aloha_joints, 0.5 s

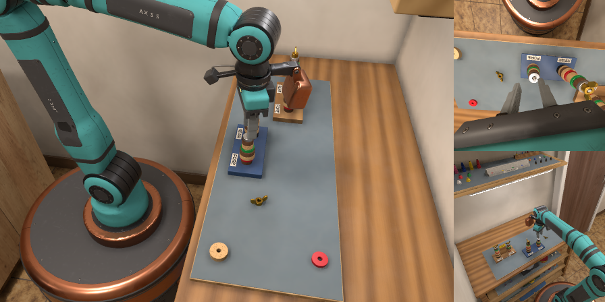R joints 10 -17 116 0 80 -25, 475 -72 152, 0 0 -100, -26 97 0, 35. Camera 497 -712 712, -8 70 -71, 99 12 0
[0.174, -0.296, 2.031, 0.002, 1.402, -0.439, 0.32]

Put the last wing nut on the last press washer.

[0.343, -0.195, 2.059, 0.001, 1.275, -0.609, 0.32]
